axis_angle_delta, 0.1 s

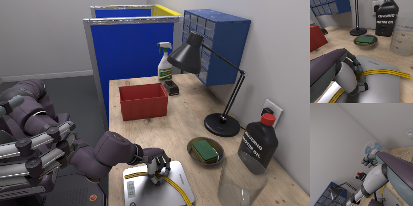R 364 -465 426, 72 70 -1, 70 -72 -1, 114, tips 15 -24 137, 21 109 141, 4 109 141, -13 110 136, -28 111 118. L 604 -334 16, 34 -32 -88, -68 -73 0, 1, tips 17 -28 122, 17 -53 124, 7 -35 72, -9 -34 63, -23 -34 56. Camera 490 -716 591, 17 82 -54, 98 -20 0

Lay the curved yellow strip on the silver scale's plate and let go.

right rotation: -0.88 -0.48 0.00 0.1
left position: 0.0 0.0 0.0; gripper: 0.0; thumb: -0.1 0.1 0.0; index: 0.0 -0.1 0.0; middle: 0.0 0.0 0.0; ring: 0.0 0.0 0.0; little: 0.0 0.0 0.0
